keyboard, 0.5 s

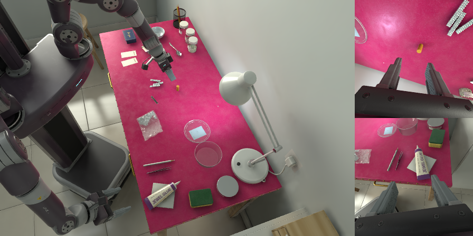R -175 953 230, 64 64 42, 55 0 -83, 70. L -2 977 859, 41 91 -6, -29 19 94, 50. Camera 1113, 3 85 52, 100 -3 0

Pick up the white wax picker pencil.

R> a7 r4 s4
